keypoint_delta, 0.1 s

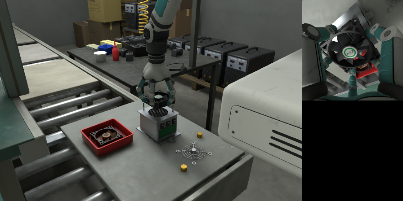R 17 409 839, 0 100 0, -79 0 -61, 85, tips 0 -60 147, 49 -17 146, 27 37 146, -27 37 146, -50 -16 147. Base. Camera 566, 0 44 90, 100 1 0

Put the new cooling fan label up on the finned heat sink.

R499500500488500491512500509t500510499i486501497m500492499r500493499l514502497 B500500500
